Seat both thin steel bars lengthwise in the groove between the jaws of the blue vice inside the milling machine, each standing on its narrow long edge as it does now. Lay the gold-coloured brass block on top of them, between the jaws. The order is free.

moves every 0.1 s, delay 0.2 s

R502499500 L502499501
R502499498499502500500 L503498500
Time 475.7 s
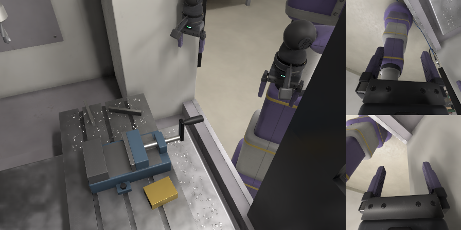C548 R514644455500600500410500544068e561586484 L564630378500600500410500544068e620588384

R502499495498506501500 L506497498
R500499490496513502500 L511494496
R497499484494520502496 L515491494
R492499480493524502500 L519489492
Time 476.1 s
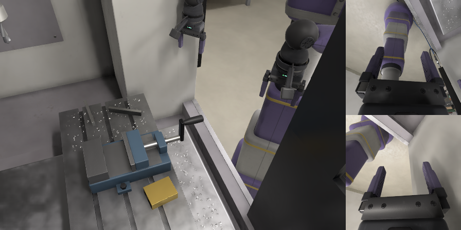C548 R514644453499600498414501550068e561587484 L566629377500600500410500544068e621588383

R485499480492526503497 L522487490
R479498480492527503500 L524486490
R477498481492527503496 L524486490e520494486
R475497482491527503500 L522487491e520490482
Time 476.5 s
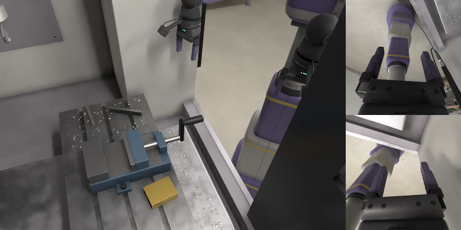C548 R508644445493599488438505578061e562591476 L574624373500600500410500544068e628588381

R474497483491528503497 L520489492e518489484
R472497484492528504500 L516491493e513490487
R470497486492527504496 L511494496e509492491
R468497487492527503500 L506497499e504495495
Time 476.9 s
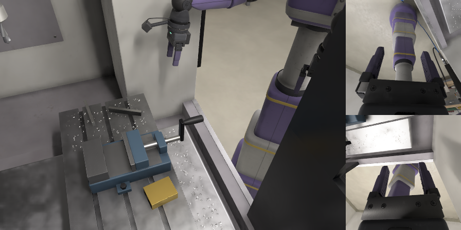C548 R496643436482596480476515596054e558595465 L582619369500600500410500544068e636585374

R468497487492528503497 L503499500
R468496488492528504500
R467496488492527504497
R467496488492527503500
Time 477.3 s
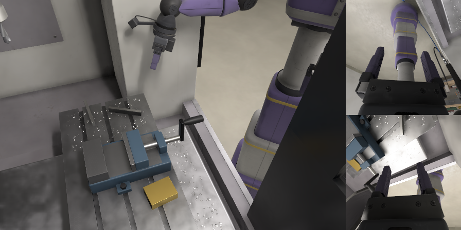C548 R481643430470593479516527595047e552596454 L584618368500600500410500544068e639583372

R468496488492528503496
R468496488492528504500
R468496489492528504497
R470496489493527504500 L502499501
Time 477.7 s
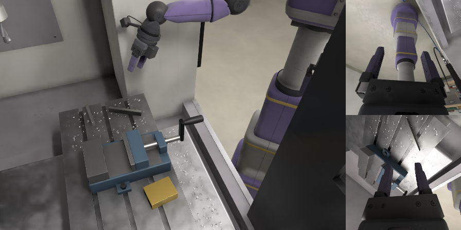C548 R466642424458589483552539576040e543593442 L584618368500600500410500544068e639583372

R471496490493525503500
R477496492494520503500
R486496496496513502500
R494496499498507502500
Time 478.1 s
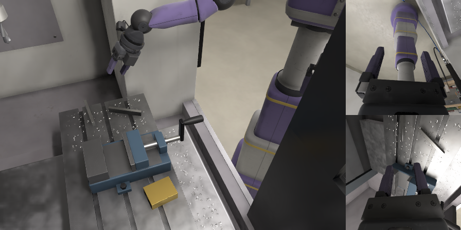C548 R453641420450586491573548549037e531585433 L584618368500600500410500544068e639583372

R500497500499503501500
R502497501
hold
hold
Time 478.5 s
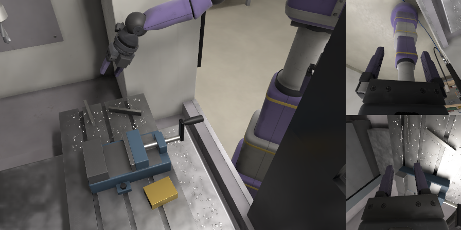C548 R449641418447585494578551536037e526580432 L584618368500600500410500544068e639583372

hold
hold
L503499501
hold
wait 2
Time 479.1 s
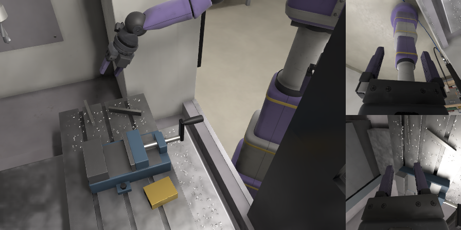C548 R449641418447585494578551536037e526580432 L584618368500600500410500544068e640583372

hold
L502500501
L502501501
Re500503498 L502502501e498504500
L502504501e498506500
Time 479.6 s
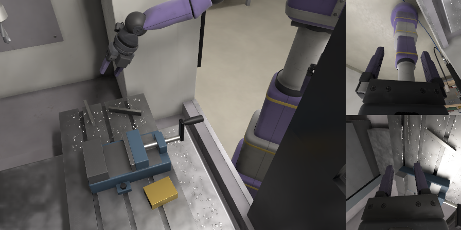C548 R449641418447585494578551536037e526580432 L585618368500600500410500544068e640583372

Re501507498 L502505501e498507500
Re501507498 L502506501e497507500
Re501508497 L502507501e497508500
Re501509497 L502508501e497509500
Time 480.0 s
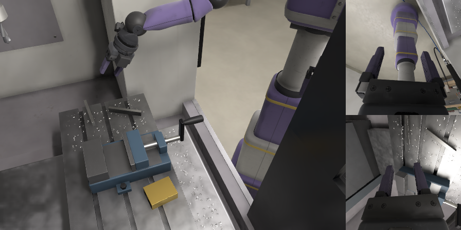C548 R449641418447585494578551536037e527583431 L585620368500600500410500544068e640585372

Re501510497 L501509501e497510500
Re501511497 L501510500e497511500
R502498501e501512497 L502511500e498512500
Re501513497 L502512501e498514500
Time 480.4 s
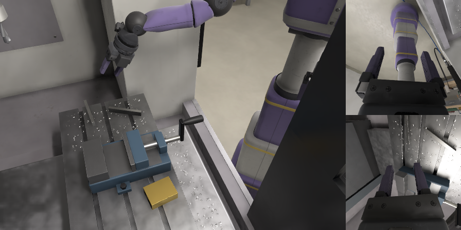C548 R449641418447585494578551536037e529588430 L585624368500600500410500544068e639589373

Re500513496 L502513501e498515500
Re500513496 L502514501e498515500
Re500514496 L502516500e498516500
Re499515496 L502517500e498517500
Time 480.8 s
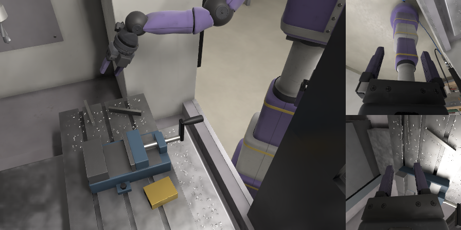C548 R449640418447585494578551536037e530594429 L585629368500600500410500544068e639596373

Re498515496 L502517501e498518500
Re498515496 L501517501e498519500
Re497516496 L501518501e498520500
Re497516496 L502519501e498520500
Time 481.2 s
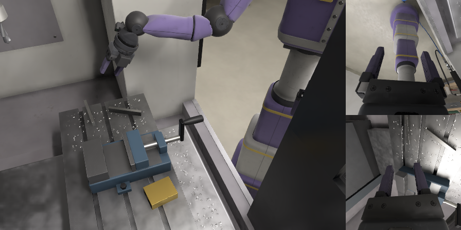C548 R449640418447585494578551536037e530602427 L585638368500600500410500544068e639603374

Re496515495 L502520501e498521500
Re496515495 L502520501e498521500
Re495515496 L502521501e498521500
Re495514496 L502521500e498521500
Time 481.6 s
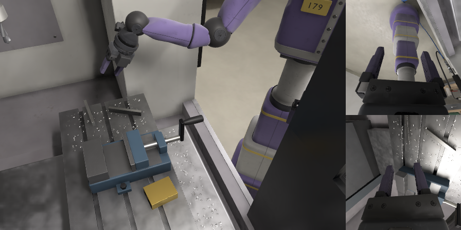C548 R449640418447585494578551536037e530609426 L585647368500600500410500544068e639613374

Re494513496 L501521500e498521500
Re494513496 L501522501e498521500
Re494513496 L502523501e499521501
Re494512496 L502521501e499521500
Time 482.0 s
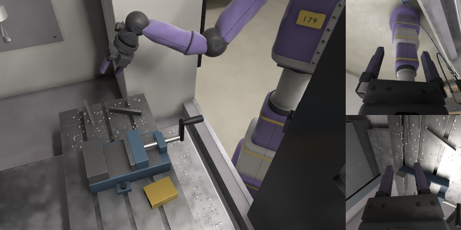C548 R449640418447584494578551536037e528617424 L585657368500600500410500544068e639622374

Re493512496 L502520501e498521500
Re493512496 L501520500e498521500
Re493511496 L501520500e498521500
Re493511497 L501519501e498520499
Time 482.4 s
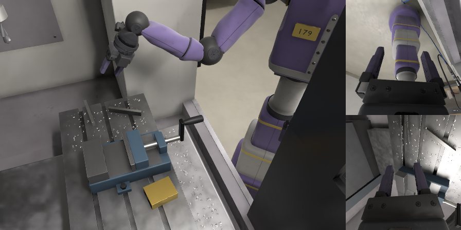C548 R449640418447584494578551536037e526623423 L585667368500600500410500544068e639632375

Re493511497 L502519501e498520499
Re493510497 L502520501e498521500
Re492509497 L502520501e498521500
Re493509497 L501519501e498520499
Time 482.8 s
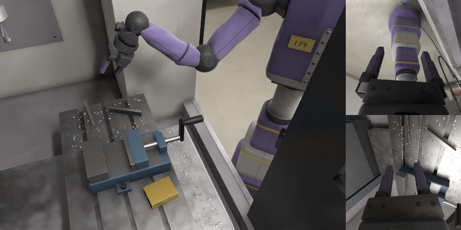C548 R449640418447585494578551536037e523628421 L585676368500600500410500544068e639641375

Re493509497 L501519500e498520499
Re493508497 L502519500e498520499
Re493508497 L502519501e498521499
Re492508497 L501519501e497521499
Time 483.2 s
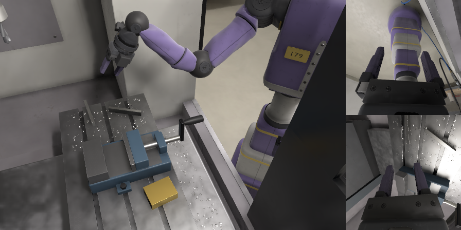C548 R449640418447585494578551536037e520633420 L585684368500600500410500544068e639651375

Re493508498 L501519501e497521499
Re493507498 L501519500e498521500
Re493507498 L502519500e498521500
Re493506498 L502518501e498521499
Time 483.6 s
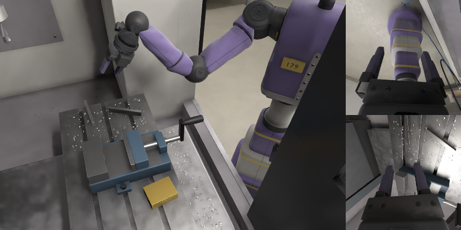C548 R449640418447585494578551536037e517637419 L585694368500600500410500544068e639660375

Re493506498 L502517501e497520498
Re494506498 L501516500e497520498
Re494505498 L501515500e496520498
Re495504498 L501515501e497518499
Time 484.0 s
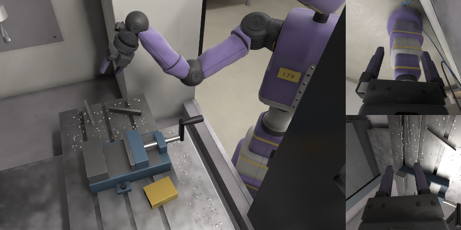C548 R449640418447585494578551536037e513640418 L585702368500600500410500544068e638670375

Re496504498 L501514501e498515499
Re497503499 L502513501e498514500
Re497503499 L502512501e498513500
Re498503499 L501510500e498511499
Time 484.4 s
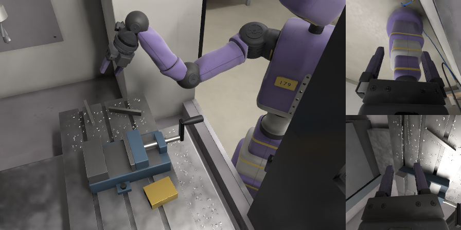C548 R449640418447585494578551536037e511642418 L585708368500600500410500544068e638678375

R502500501e498503499 L501509500e498510499
Re498502499 L501509501e498509500
Re499502499 L501508501e498508500
L501506500e498506499
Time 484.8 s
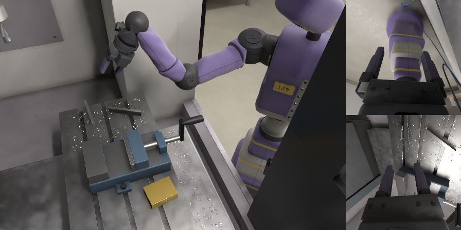C548 R449640418447585494578551536037e510643418 L585713368500600500410500544068e638683375

R502500500 L501504500e498505498
L501503501e499504498
L502503501e499503499
hold
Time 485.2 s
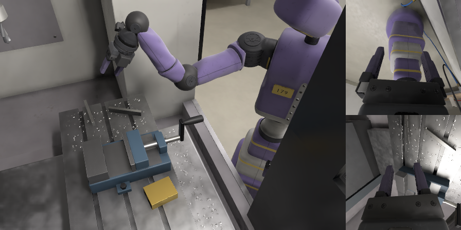C548 R449640418447585494578551536037e509644418 L585716368500600500410500544068e637687375

hold
hold
R501500501
R498502505499502500500
R491507511498505500500e500496498
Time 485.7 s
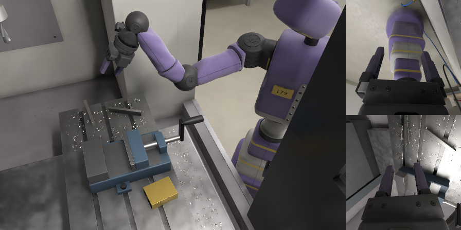C548 R449641418447585494578551536037e509644418 L585716368500600500410500544068e638687375

R484515518497508499500e501495497
R480524522498509498500e501496499
R479533522499509497500e500494499
R480541517500507497500e500493498
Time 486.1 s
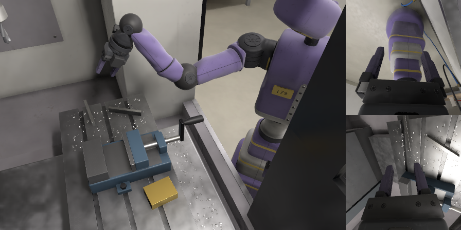C548 R443646424448585496581551528037e509643418 L585716368500600500410500544068e638687375

R483544507502503498500e500495498
R486543495503498499500e501496498
R489539483503494500500e501495498
R491530474502491502500e502493498
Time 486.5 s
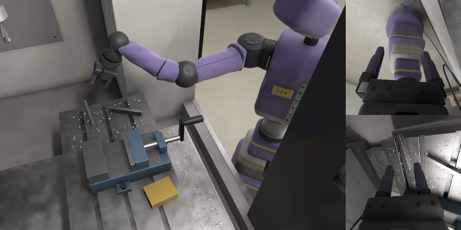C548 R434662430451587500585547521037e509640418 L585716368500600500410500544068e638687375

R493520470501490504500e500495499
R495511472500491505500e502498499
R498504480500494504500e500499500
R501500491500497502500
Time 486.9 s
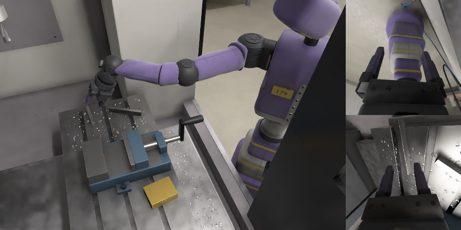C548 R429677418449586496580549534037e509638417 L585716368500600500410500544068e638687375

R502499498
hold
R503499501
R503499501500500501496
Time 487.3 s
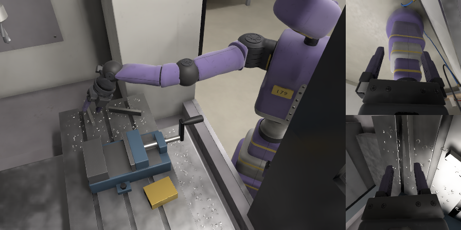C548 R428678414447585494578551537037e509637416 L585716368500600500410500544068e638687375

R504501501
R504504501500500500490
R503508502
R502512502
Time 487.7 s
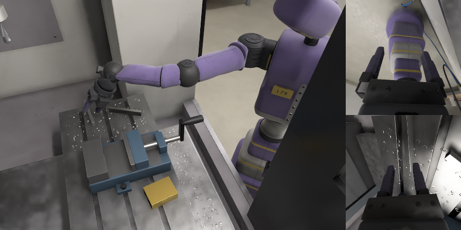C548 R428679414447584494577552537027e510638415 L585716368500600500410500544068e638687375

R500512500
R499512499499500501497
R499509499
R500506499
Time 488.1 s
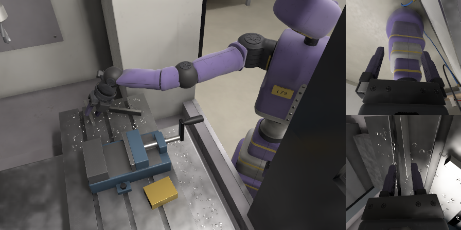C548 R427684414447584494577551537024e509641417 L585716368500600500410500544068e638687375

R502503500
hold
hold
R503499501500500500476
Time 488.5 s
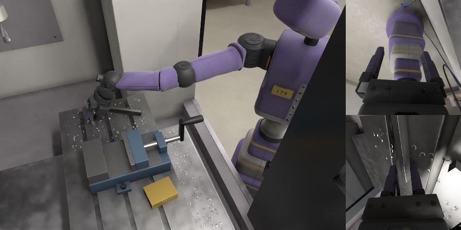C548 R426687414446584494577552536024e508643420 L585716368500600500410500544068e638687375

hold
hold
hold
hold
R503500501
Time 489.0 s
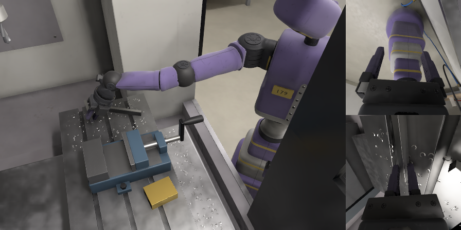C548 R426687414446584494577552536010e507642421 L585716368500600500410500544068e638687375

R503499501
R504496501501499500500
R504490500502497501500
R506483497504492502500
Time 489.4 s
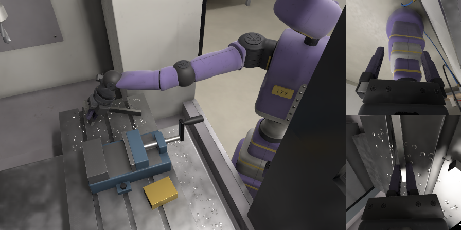C548 R426687414446584493577552536009e507642421 L585716368500600500410500544068e637687375

R508479493506486503500
R510477490509480504500
R512477487511475504500
R512477486512473505500e507486487
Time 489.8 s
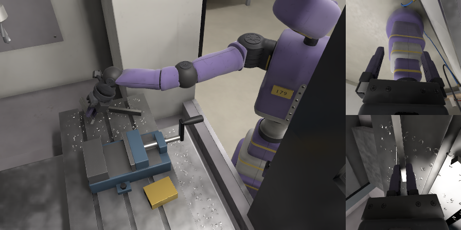C548 R427681412446583491571551549009e509640416 L585716368500600500410500544068e638687375

R511478486512472505500
R512479486512472505500
R512481486512473505500
R512485486512473505500
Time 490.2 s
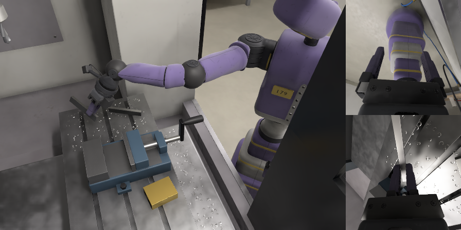C548 R430673406445582484545545577009e513634410 L585716368500600500410500544068e638687375

R512490486512472505500
R512494486512472506500
R512497486512472506500
R512498486512472505500
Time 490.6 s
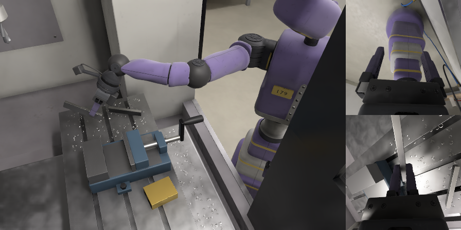C548 R435665398448582476500528596009e516631406 L585716368500600500410500544068e638687375

R512498487512473505500
R512498487512473505500
R512498487511472505500
R512498487511472505500e500497500
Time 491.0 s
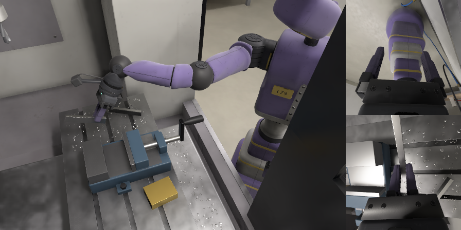C548 R439665393453583470462511592009e518631404 L585716368500600500410500544068e638687375

R512498487512473505500
R513497487512473506500
R513497487511473505500
R512498487511473505500
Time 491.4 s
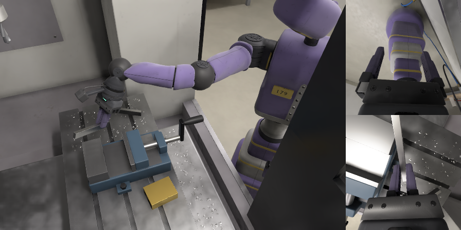C548 R443665386460585467427492568009e518630404 L585716368500600500410500544068e638687375

R512498488511472505500
R513498488512472505500
R512498489511473505500
R511497489510475505500
